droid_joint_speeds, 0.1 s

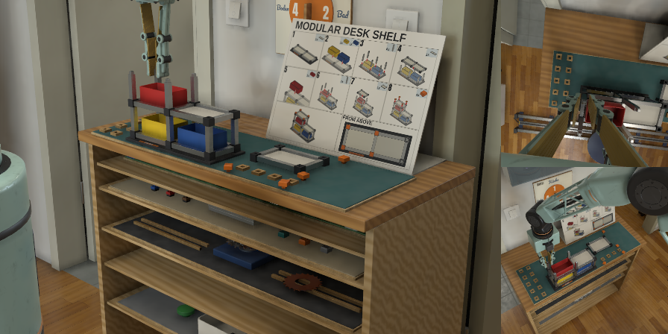R joints -28 43 91 0 46 28, 776 397 178, 0 0 -100, 0 -100 0, 22. Torso joints 162. Camera -450 -1080 558, 69 65 -32, 69 -73 -1

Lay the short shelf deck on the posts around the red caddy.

[0.03, -0.16, -0.07, 0.00, 0.23, -0.03, 0.88, 0.000]
